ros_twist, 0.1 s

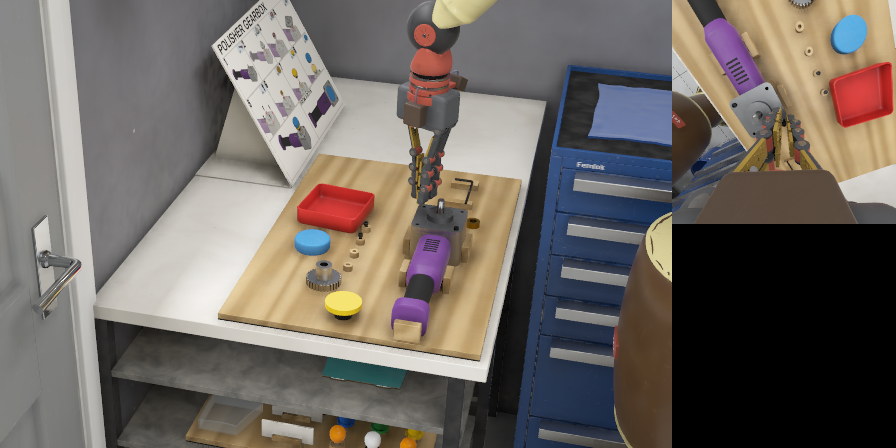R 539 -113 113, 0 0 -100, 89 -46 0, 7. Base. Camera 385 1549 943, 15 -87 -48, -98 -19 2

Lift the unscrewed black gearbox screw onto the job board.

twist: {linear: {x: 0.049, y: 0.027, z: 0.035}, angular: {x: 0.00, y: -0.01, z: -0.88}}
gripper: {position: 0.000}
cmd_vel: {linear: {x: 0.000, y: 0.000}, angular: {z: 0.00}}
